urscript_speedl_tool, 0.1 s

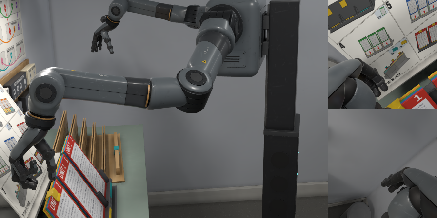R -295 332 2141, 0 100 0, -75 0 66, 96, tips 17 -13 122, 29 106 123, 6 107 125, -18 107 121. L -300 448 990, 32 95 2, 95 -32 8, 29, tips 16 -24 123, 26 -70 124, 6 -70 125, -13 -40 66. Base. Camera 689, -1 28 96, 100 4 0

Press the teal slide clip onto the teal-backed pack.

speedl(in_tool([0.000, 0.000, 0.000, 0.00, 0.00, 0.00]), a=5) # right
rq_move(0) # right
set_thumb([0.000, 0.000, 0.000]) # right
set_index([0.000, 0.000, 0.000]) # right
set_middle([0.000, 0.000, 0.000]) # right
set_ring([0.000, 0.000, 0.000]) # right
speedl(in_tool([0.146, 0.010, -0.029, 0.12, -0.02, 0.00]), a=5) # left
rq_move(177) # left
set_thumb([0.000, 0.000, 0.000]) # left
set_index([0.000, 0.000, 0.000]) # left
set_middle([0.000, 0.000, 0.000]) # left
set_ring([0.000, 0.000, 0.000]) # left
set_base([0.000, 0.000, 0.00])
